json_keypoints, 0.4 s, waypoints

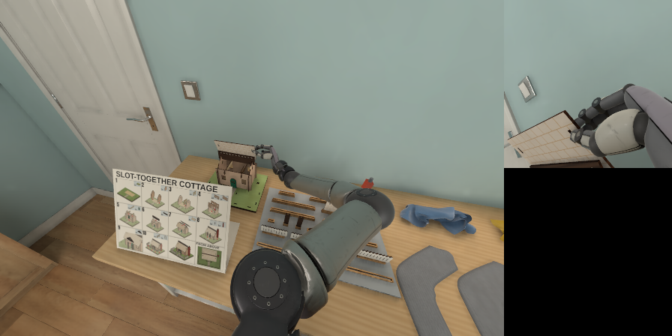R 218 -664 227, 100 -3 0, -3 -93 37, 0, tips 13 33 104, 19 45 105, 6 44 105, -8 36 47. Base. Head -75 40. Camera 71 -85 632, 20 -74 -64, -96 -27 0
{"arm": {"points": [97.6, -660.4, 227.2, 217.8, -654.8, 222.9, 217.3, -673.3, 230.3], "thumb": [12.8, 33.4, 104.1], "index": [19.3, 44.5, 104.8], "middle": [5.5, 43.7, 105.3], "ring": [-8.4, 35.8, 46.7]}, "base": [0.0, 0.0, 0.000], "head": [-1.301, 0.698]}

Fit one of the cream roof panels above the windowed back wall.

{"arm": {"points": [99.1, -689.9, 195.9, 219.5, -689.6, 194.5, 218.1, -703.8, 208.5], "thumb": [16.7, 60.9, 89.6], "index": [17.1, 33.0, 99.5], "middle": [3.6, 30.2, 97.4], "ring": [-8.4, 35.9, 46.7]}, "head": [-1.299, 0.699]}
